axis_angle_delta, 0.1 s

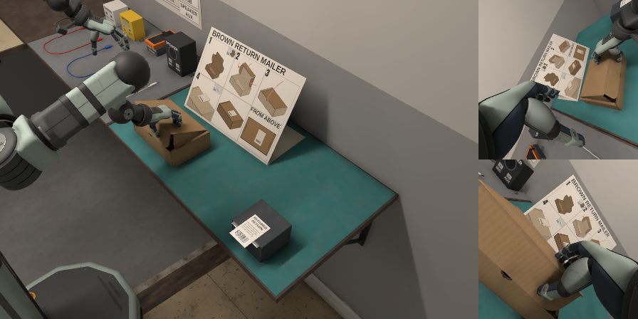R 517 -50 969, 25 0 -97, 97 1 25, 58, tips 12 3 104, 18 72 105, 3 74 105, -11 70 102. L 493 189 1141, 8 -5 -100, -82 56 -9, 81, tips 13 10 103, 17 -87 105, 3 -90 105, -11 -90 102. Base. Camera 20 -966 1868, 46 53 -72, 76 -65 1

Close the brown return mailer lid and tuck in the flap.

right position: 0.3 0.0 0.1; rotation: 0.02 1.00 0.00 3.3; gripper: 4.2; thumb: 0.1 0.9 0.0; index: 0.0 -0.5 0.0; middle: 0.0 -0.4 0.0; ring: 0.0 -0.1 0.0
left position: 0.1 0.0 -0.1; rotation: 0.67 -0.01 0.74 0.2; thumb: 0.0 0.0 0.0; index: 0.0 -0.1 -0.1; middle: 0.1 0.0 0.0; ring: 0.0 0.0 0.0
base: 0.0 0.0 0.0
